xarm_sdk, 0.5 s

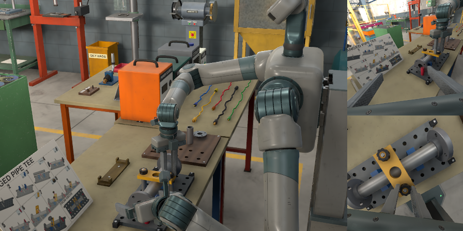R 479 14 117, 0 0 -100, -64 -77 0, 31. L 428 425 261, 65 -65 -41, -71 -71 0, 128. Base. Camera -8 1430 986, 29 -88 -38, -95 -31 -1
right.set_servo_cartesian([478.6, 14.4, 116.8, 179.8, 0.0, -39.7])
right.set_gripper_position(207)
left.set_servo_cartesian([428.3, 424.7, 260.9, 179.8, -66.0, -44.8])
left.set_gripper_position(850)
base.move(0.0, 0.0, 0.0)

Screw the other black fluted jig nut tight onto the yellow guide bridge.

right.set_servo_cartesian([477.6, 14.7, 117.1, 179.8, 0.0, -24.5])
right.set_gripper_position(286)
left.set_servo_cartesian([428.2, 424.7, 260.9, 180.0, -65.9, -45.0])
base.move(0.0, -0.1, 0.0)
